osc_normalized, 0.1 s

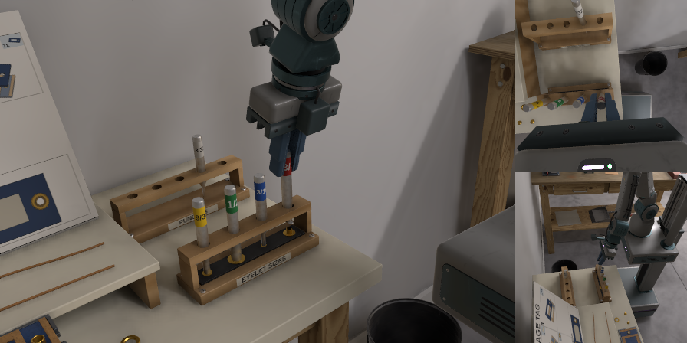R 367 289 129, 28 2 -96, 7 -100 0, 14. Camera -175 662 448, 76 -47 -45, -55 -83 -6

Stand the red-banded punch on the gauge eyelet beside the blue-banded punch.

[0.000, 0.001, -0.029, 0.000, 0.000, 0.000, 1.00]
